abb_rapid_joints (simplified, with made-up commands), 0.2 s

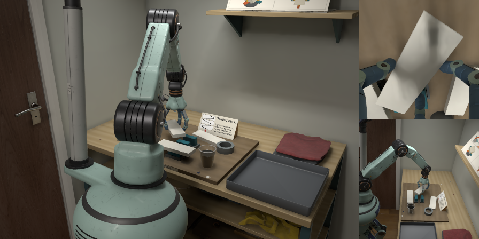R joints -25 39 94 -4 42 67, 478 235 900, 0 1 -100, 78 -62 0, 73, tips 0 -47 146, 36 23 146, -36 23 146. Torso joints 295. Base. Camera -642 -587 1489, 75 54 -37, 58 -82 -2
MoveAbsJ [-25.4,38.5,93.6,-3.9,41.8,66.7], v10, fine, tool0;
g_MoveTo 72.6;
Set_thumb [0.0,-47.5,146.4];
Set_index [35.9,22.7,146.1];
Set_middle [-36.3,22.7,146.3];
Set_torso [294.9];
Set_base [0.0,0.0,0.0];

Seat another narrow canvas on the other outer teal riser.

MoveAbsJ [-21.3,37.3,96.4,-3.3,40.0,42.7], v200, fine, tool0;
g_MoveTo 58.1;
Set_thumb [0.0,-41.3,145.8];
Set_index [33.4,19.1,145.7];
Set_middle [-33.9,19.1,146.0];
Set_base [-0.2,0.0,0.0];
